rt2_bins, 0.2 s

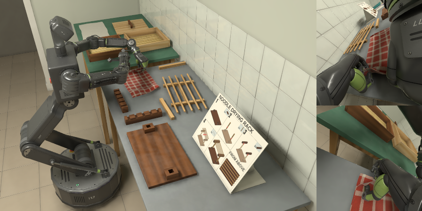R 427 271 -3, -1 -3 -100, 20 98 -4, 28, tips 17 18 106, 16 77 107, 7 44 74, -10 40 66, -21 39 60. L 565 242 14, 0 -21 -98, -42 89 -19, 0, tips 18 -39 106, 19 -54 108, 7 -45 63, -10 -43 56, -22 -42 51. Base. Camera 61 -1750 1166, 24 77 -59, 95 -32 -3

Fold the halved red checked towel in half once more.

0 128 127 125 128 128 128 182 127 128 128 127 128 128 128 128 128 128 128 128 128 128 128 128 128 128 128 128 128 255 128 128 128 128 128 128 128 128 128 128 128 128 128 128 128 128 128 128
